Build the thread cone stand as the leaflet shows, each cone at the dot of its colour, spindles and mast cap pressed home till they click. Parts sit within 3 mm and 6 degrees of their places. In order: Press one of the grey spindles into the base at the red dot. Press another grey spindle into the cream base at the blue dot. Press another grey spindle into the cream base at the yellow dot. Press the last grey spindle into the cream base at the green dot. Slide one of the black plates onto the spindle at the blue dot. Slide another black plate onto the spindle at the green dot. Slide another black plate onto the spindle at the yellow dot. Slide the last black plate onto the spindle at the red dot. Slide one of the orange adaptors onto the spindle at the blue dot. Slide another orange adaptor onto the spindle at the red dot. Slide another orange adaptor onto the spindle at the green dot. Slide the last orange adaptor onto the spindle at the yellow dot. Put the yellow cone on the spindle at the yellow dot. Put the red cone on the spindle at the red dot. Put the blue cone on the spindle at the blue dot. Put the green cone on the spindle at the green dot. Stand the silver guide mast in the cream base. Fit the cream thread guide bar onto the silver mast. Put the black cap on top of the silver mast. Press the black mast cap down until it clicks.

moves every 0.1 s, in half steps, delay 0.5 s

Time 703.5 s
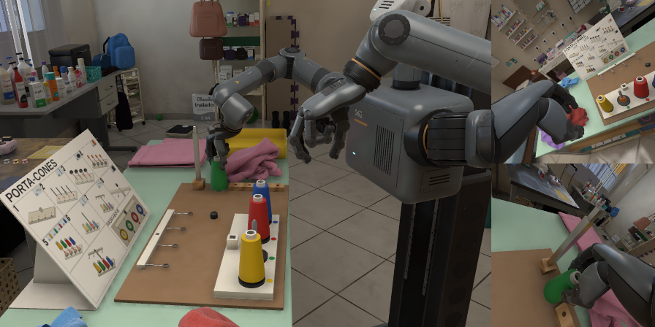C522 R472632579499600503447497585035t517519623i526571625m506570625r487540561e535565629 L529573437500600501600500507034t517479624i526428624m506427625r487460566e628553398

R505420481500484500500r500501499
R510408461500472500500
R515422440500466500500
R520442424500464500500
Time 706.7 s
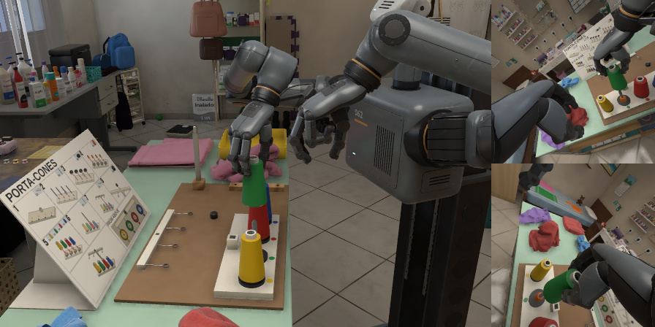C522 R499594472498600499433498426035t518519623i526571625m506570625r486543557e494574574 L529573437500600500600500508034t517479624i526428624m506427625r487460566e628553398

hold
hold
R500500502
R498504500498500500500
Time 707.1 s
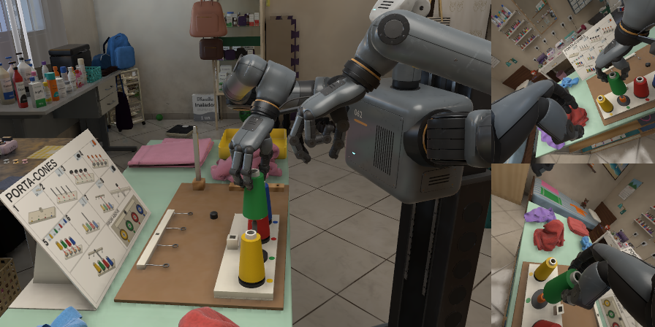C522 R499600472498600498435498424035t517519623i526571625m506570625r486543557e494577574 L529573437500600500600500507034t517479624i526428624m506427625r487460566e628553398

R498508500498500502500
R498512502
R500518502
R500528500
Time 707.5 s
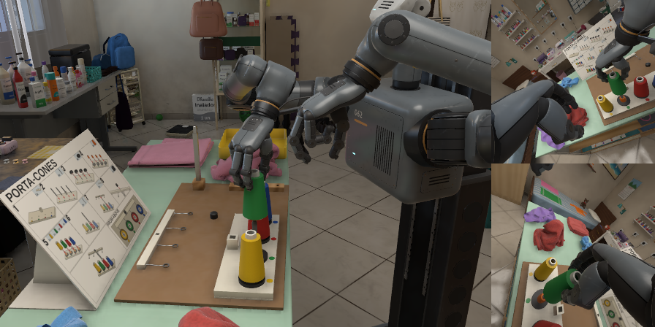C522 R499600472498600498435498424035t517519623i526571625m506570625r486543557e494578574 L529573437500600501600500507034t517479624i526428624m506427625r487460566e628553398

R500538498
R500550500
R500558500
R502560500
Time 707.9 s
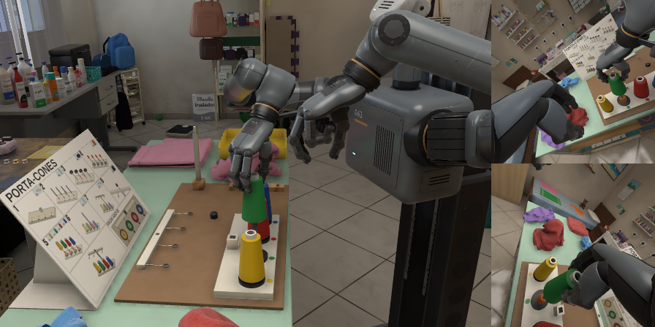C522 R498603472498600497435496424035t517519623i526571625m506570625r486543557e494579576 L529573437500600501600500507034t517479624i526428624m506427625r487460566e628553398

R502558500
R500548502
R500534500
R500520500
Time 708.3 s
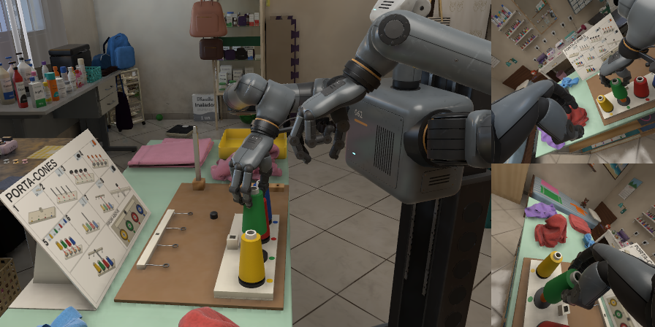C522 R498612472497600498435496424035t517519623i526571625m506570625r486543557e494582577 L529573437500600501600500507034t517479624i526428624m506427625r487460566e628553398

R502510500
hold
hold
Rt501515497i499492498m500492497
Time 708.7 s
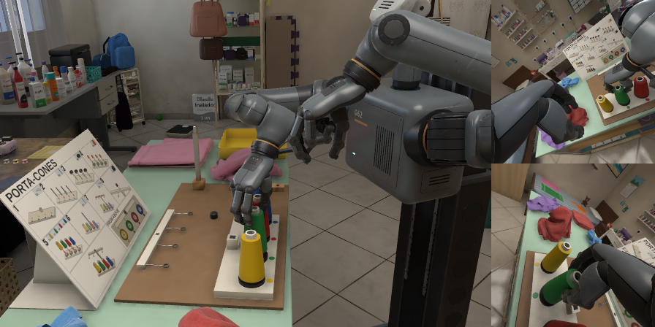C522 R498624472497600498435496424035t517519623i526571625m506570625r486543557e495588578 L529573437500600501600500507034t517479624i526428624m506427625r487460566e628553398

R500498500t500505499i500497499m500497499
Rt500499500i500501500m500501500
Rt500499500i500502500
Rt500499500i500502500m500502500
R500496500t500498500i500502500m500502500
R500478500t500495500i501506500m500507500r500499502
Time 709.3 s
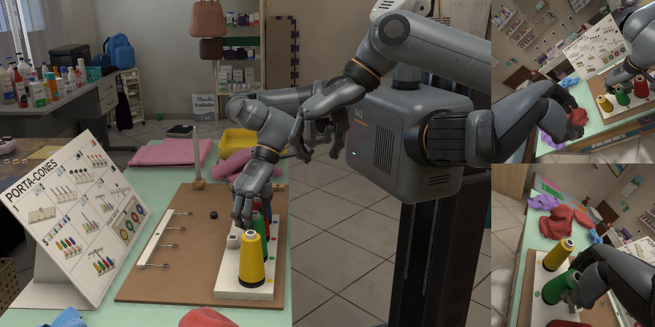C522 R498626472497600498435496424035t517519623i526571625m506570625r486543557e495588578 L529573437500600501600500507034t517479624i526428624m506427625r487460566e628553398

R500456500502500498500t500492500i501510500m500511500r500499505
R498434500t500495500i501508500r500499505
R500424500503500496500t500498500r500499505
R500434500503500496500r500499505
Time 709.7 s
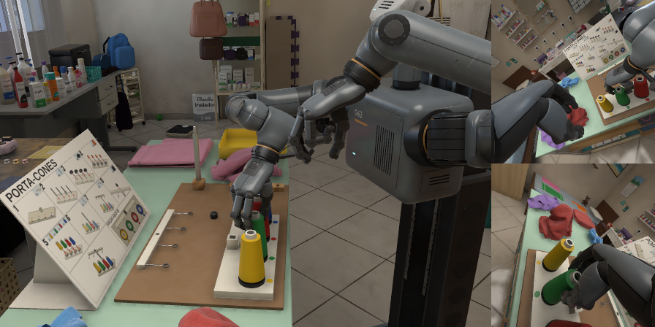C522 R498626472497600498435496424040t517516623i526573625m506572625r486543557e495588578 L529573437500600501600500507034t517479624i526428624m506427625r487460566e628553398

R500456500t500501500r500499504
hold
hold
hold
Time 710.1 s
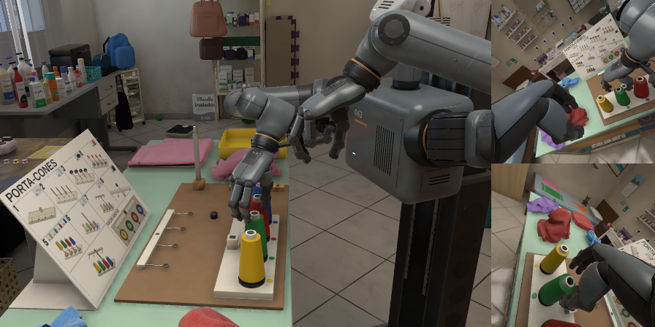C522 R498617472498600498435497424056t517510623i527582625m506582625r487542561e494584577 L529573437500600501600500507034t517479624i526428624m506427625r487460566e628553398

R500502500r500500501
hold
R500502500
hold
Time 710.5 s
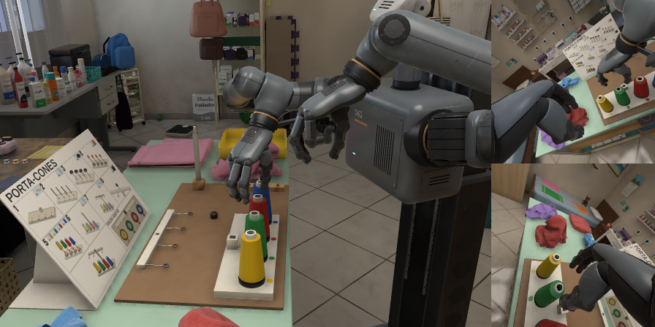C522 R498607472500600499435499424056t517510623i527583625m506583625r487541566e494579575 L529573437500600501600500507034t517479624i526428624m506427625r487460566e628553398

hold
hold
hold
R500502500e500502498 Le502494500
Re500498500 L500502500e506488503
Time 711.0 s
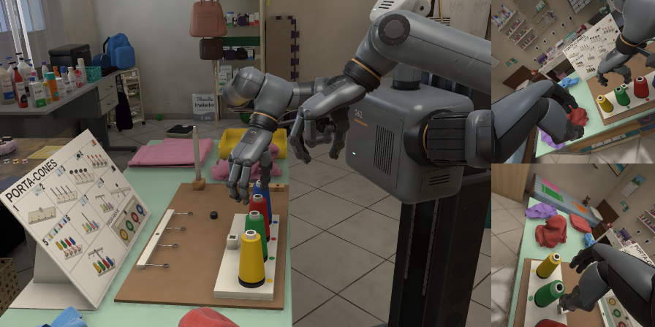C522 R498607472500600499435499424056t517511623i527583625m506583625r487541567e494580575 L529573437500600501600500507034t517479624i526428624m506427625r487460566e628553398

Re500490502 Le510480503
Re502486502 Le510476503
Re501482504 Le511472506
Re501482504 Le513468506
Re501480504 Le511464506
Re501478504 Le511460506
